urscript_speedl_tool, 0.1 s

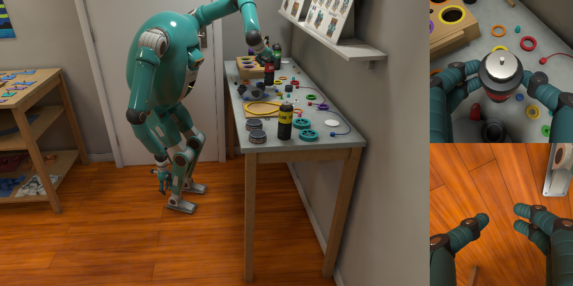R -325 1108 1361, -1 100 -1, 31 1 95, 30, tips 0 -24 145, 12 23 147, -12 23 147. L 261 464 1572, 43 67 61, 81 0 -58, 44, tips 0 30 145, 12 -31 146, -12 -31 146. Base. Camera 1435, -2 51 86, 100 4 0

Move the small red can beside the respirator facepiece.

speedl(in_tool([0.000, 0.000, 0.000, 0.00, 0.00, 0.00]), a=5) # right
rq_move(196) # right
set_thumb([0.000, 0.000, 0.000]) # right
set_index([0.000, 0.000, 0.000]) # right
set_middle([0.000, 0.000, 0.000]) # right
speedl(in_tool([-0.030, 0.002, -0.012, 0.00, 0.00, 0.00]), a=5) # left
rq_move(196) # left
set_thumb([0.000, 0.000, 0.000]) # left
set_index([0.000, 0.000, 0.000]) # left
set_middle([0.000, 0.000, 0.000]) # left
set_base([0.000, 0.000, 0.00])
